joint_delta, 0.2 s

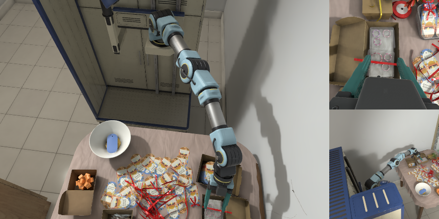R joints 61 78 -22 24 6 50 30, 472 -952 92, -3 -54 -84, -100 5 0, 56. Torso joints 582. Camera 297 -1105 1003, -7 53 -85, 99 13 0

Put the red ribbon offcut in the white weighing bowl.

R499508499505499484504500
